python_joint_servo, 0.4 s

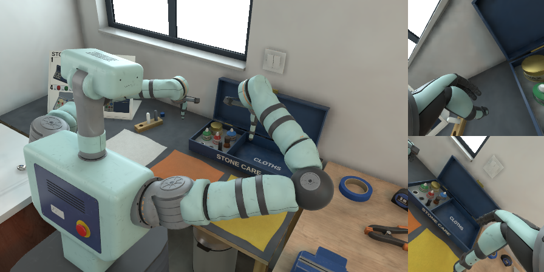R joints 94 91 -52 121 -124 102 -156, 460 -266 286, 0 0 -100, 100 0 0, 81, tips 13 -10 103, 18 89 104, 3 90 105. L joints 87 42 -64 87 88 -118 130, 616 132 126, 3 0 -100, -86 -51 -3, 26, tips 13 -20 105, 18 -59 106, 3 -59 106. Torso joints 231. Base. Camera -350 -564 849, 70 43 -57, 54 -84 3
right.servo_j([1.635, 1.581, -0.900, 2.107, -2.166, 1.781, -2.729])
right.gripper.move(0.081)
right.move_thumb(0.013, -0.010, 0.103)
right.move_index(0.018, 0.089, 0.104)
right.move_middle(0.003, 0.090, 0.105)
left.servo_j([1.525, 0.734, -1.109, 1.523, 1.542, -2.067, 2.260])
left.gripper.move(0.026)
left.move_thumb(0.013, -0.020, 0.105)
left.move_index(0.018, -0.059, 0.106)
left.move_middle(0.003, -0.059, 0.106)
torso.move(0.231)
base.move(0.000, 0.000, 0.000)

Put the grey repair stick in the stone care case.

right.servo_j([1.636, 1.580, -0.901, 2.107, -2.167, 1.782, -2.729])
left.servo_j([1.463, 0.880, -1.059, 1.526, 1.523, -1.993, 2.115])
left.gripper.move(0.028)
left.move_thumb(0.012, -0.019, 0.105)
left.move_index(0.017, -0.060, 0.106)
left.move_middle(0.003, -0.060, 0.106)
